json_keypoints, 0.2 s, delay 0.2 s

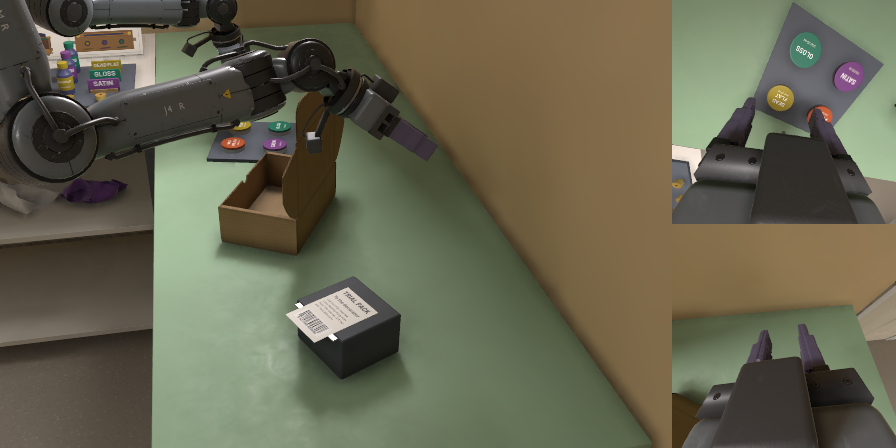R 606 -223 1152, 80 -10 -59, 0 -99 17, 40. L 391 470 969, 16 3 -99, 4 -100 -2, 78. Camera 287 -1164 1637, 17 83 -54, 98 -20 1
{"right": {"points": [510.0, -211.3, 1222.7, 606.1, -193.6, 1146.9, 606.2, -252.5, 1156.8]}, "left": {"points": [372.0, 466.6, 1087.3, 393.1, 420.8, 967.8, 388.7, 518.6, 969.7]}}

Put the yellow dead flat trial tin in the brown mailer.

{"right": {"points": [510.1, -211.4, 1222.6, 606.0, -193.8, 1146.6, 606.1, -252.7, 1156.5]}, "left": {"points": [367.6, 475.5, 1082.6, 387.3, 427.9, 963.7, 382.1, 525.8, 964.0]}}
